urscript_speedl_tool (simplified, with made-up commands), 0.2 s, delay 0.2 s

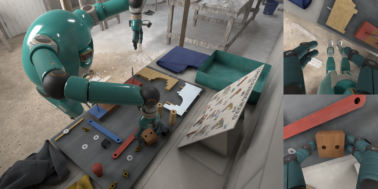R 19 648 445, -1 100 0, 83 0 56, 67, tips 0 -43 145, 12 41 146, -12 41 146. L -34 484 978, 0 100 0, -24 0 -97, 60, tips 0 39 145, 12 -38 147, -12 -38 147. Base. Camera 686, -1 67 74, 100 2 0

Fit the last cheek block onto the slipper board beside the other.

right: speedl(in_tool([0.000, 0.000, 0.000, 0.00, 0.00, 0.00]), a=5)
right: rq_move(181)
right: set_thumb([0.000, 0.066, -0.024])
right: set_index([0.000, -0.040, -0.014])
right: set_middle([0.000, -0.040, -0.014])
left: speedl(in_tool([0.000, 0.000, 0.000, 0.00, 0.00, 0.00]), a=5)
left: rq_move(133)
left: set_thumb([0.000, 0.000, 0.000])
left: set_index([0.000, 0.000, 0.000])
left: set_middle([0.000, 0.000, 0.000])
set_base([0.000, 0.000, 0.00])
